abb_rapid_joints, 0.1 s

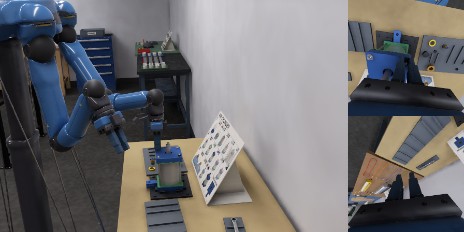R joints 40 4 140 0 -113 -1, 383 -469 332, 39 -33 -86, 64 77 -1, 19. L joints -39 33 72 0 -105 39, 504 -127 186, 0 0 -100, 1 100 0, 12. Torso joints 845. Base. Camera 504 -1656 843, 5 95 -32, 100 -6 -3
T_ROB_R: MoveAbsJ [39.9,3.9,139.8,-0.2,-112.6,-0.5], vmax, fine, tool0;
T_ROB_R: g_MoveTo 18.9;
T_ROB_L: MoveAbsJ [-39.0,32.9,71.9,0.1,-104.7,38.6], vmax, fine, tool0;
T_ROB_L: g_MoveTo 11.9;
Set_torso [844.6];
Set_base [0.0,0.0,0.0];

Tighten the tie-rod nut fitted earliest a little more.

T_ROB_R: MoveAbsJ [39.9,3.8,139.8,-0.2,-112.6,-0.5], vmax, fine, tool0;
T_ROB_L: MoveAbsJ [-38.9,33.0,72.0,0.1,-105.0,15.3], vmax, fine, tool0;
T_ROB_L: g_MoveTo 0.1;
Set_base [0.0,0.2,0.0];
